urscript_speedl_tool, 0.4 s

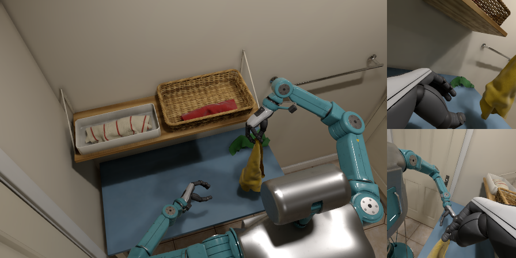R 216 929 655, 9 91 -41, -98 0 -22, 0, tips 8 47 122, 19 34 118, 2 54 128. L 24 1204 577, 89 43 15, 17 0 -99, 37, tips 15 -21 124, 21 -73 125, 4 -73 125. Base. Camera 1386, -3 79 61, 100 3 0

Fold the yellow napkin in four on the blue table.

speedl(in_tool([-0.016, 0.018, -0.007, -0.24, 0.00, 0.52]), a=5) # right
rq_move(255) # right
set_thumb([0.000, 0.000, 0.000]) # right
set_index([0.000, 0.000, 0.000]) # right
set_middle([0.000, -0.002, 0.001]) # right
speedl(in_tool([0.000, 0.000, 0.000, 0.00, 0.00, 0.00]), a=5) # left
rq_move(158) # left
set_thumb([0.000, 0.000, 0.000]) # left
set_index([0.000, 0.000, 0.000]) # left
set_middle([0.000, 0.000, 0.000]) # left
set_base([0.000, 0.000, 0.000])
